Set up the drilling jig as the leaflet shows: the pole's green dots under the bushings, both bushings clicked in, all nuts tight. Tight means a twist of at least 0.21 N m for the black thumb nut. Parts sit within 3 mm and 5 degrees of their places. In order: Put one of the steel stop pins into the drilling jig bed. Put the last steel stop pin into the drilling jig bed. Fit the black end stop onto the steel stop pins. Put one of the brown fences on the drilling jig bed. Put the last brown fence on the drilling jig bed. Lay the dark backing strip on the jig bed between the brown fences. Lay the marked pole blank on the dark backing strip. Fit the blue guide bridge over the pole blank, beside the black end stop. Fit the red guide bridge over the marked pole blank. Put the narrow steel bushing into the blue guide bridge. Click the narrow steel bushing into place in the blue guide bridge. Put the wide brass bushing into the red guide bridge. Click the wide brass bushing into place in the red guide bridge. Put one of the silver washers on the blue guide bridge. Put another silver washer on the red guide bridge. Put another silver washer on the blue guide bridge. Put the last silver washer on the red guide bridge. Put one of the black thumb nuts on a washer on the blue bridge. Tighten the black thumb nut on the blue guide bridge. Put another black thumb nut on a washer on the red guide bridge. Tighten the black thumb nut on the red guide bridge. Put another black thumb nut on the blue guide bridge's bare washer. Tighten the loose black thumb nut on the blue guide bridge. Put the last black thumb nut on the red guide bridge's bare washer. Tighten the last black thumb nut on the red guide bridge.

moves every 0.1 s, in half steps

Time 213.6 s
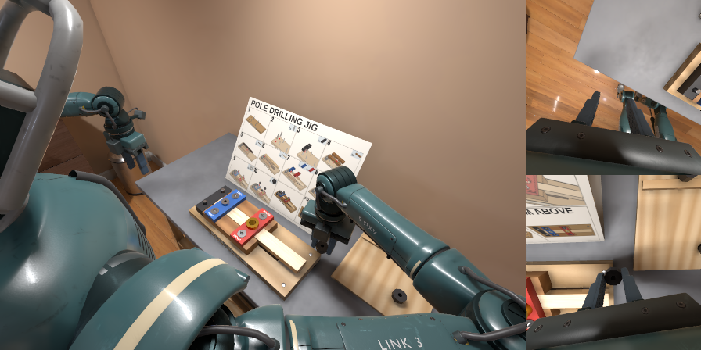C542 R532640339501600499586499449029e558576267 L403622397500600500588500452047e330566378

R419470565502466500500e488490591
R419470565500466502500
R419470565500466502500
R419470565500466500500
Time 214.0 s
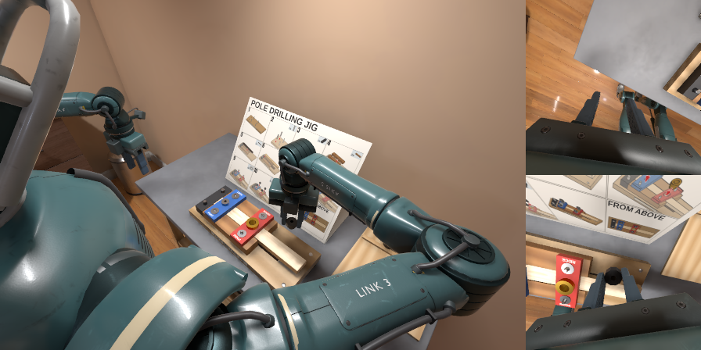C542 R516634351500600499595500470029e554574288 L403622397500600500588500452047e330565378

R419470565502466500500
R419470565502466500500
R419470565500468500500
R419470565500468500500
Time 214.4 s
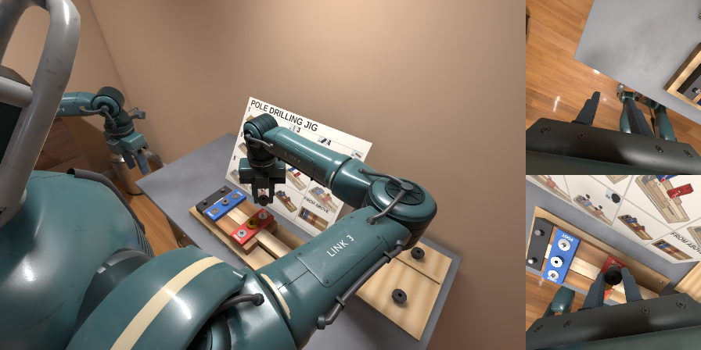C542 R498627366500600499600500495029e544572308 L403622397500600500588500452047e330565378

R419472565502466500500
R422474563502466500500
R433494555500470500500
R447518543500476500500
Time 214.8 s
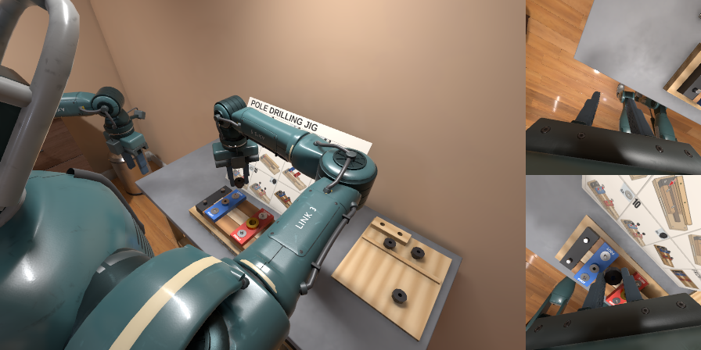C542 R480623381500600499597500523029e530570323 L403622397500600500588500452047e330565378

R468538525
R488546510502496500500
R498530502
hold
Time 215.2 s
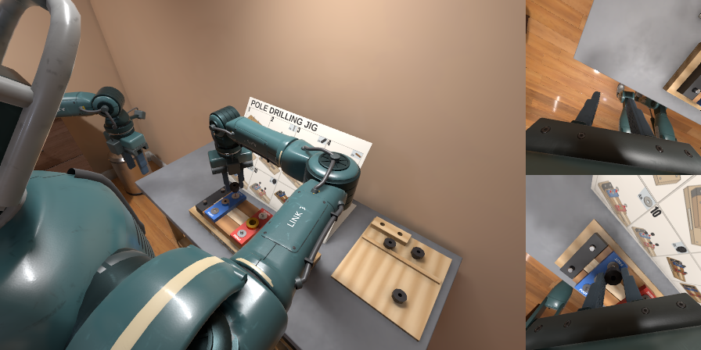C542 R477631383500600500596500526029e525574327 L403622397500600500588500452047e330565378

hold
hold
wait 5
R500510500500500502500
R498520500
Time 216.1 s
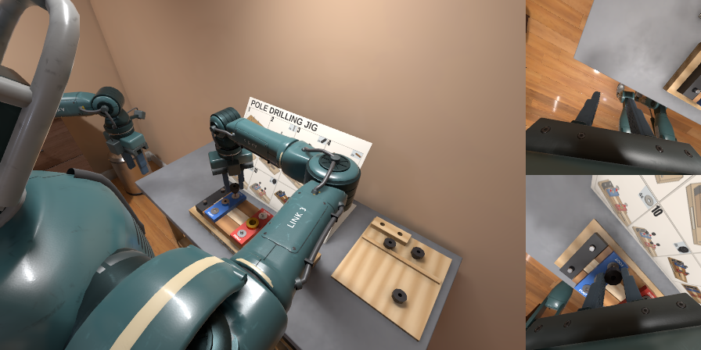C542 R477632383499600500596501526029e526574326 L403622397500600500588500452047e330565378

R500518500
R500512500
R500510500
R500510500
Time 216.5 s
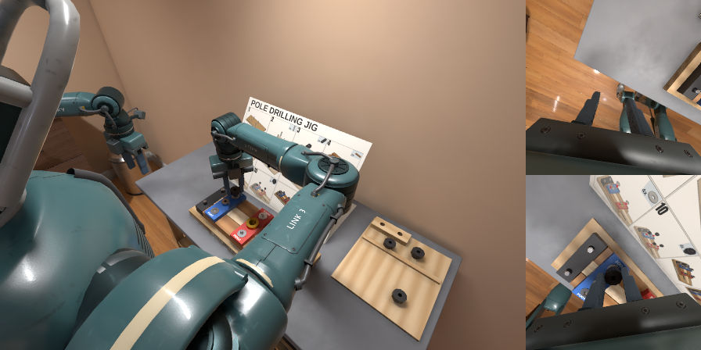C542 R477635383499600500596501526029e526576326 L403622397500600500588500452047e330565378

hold
hold
R500504500500544500500
R500504500500588500500
R500504500500604500500
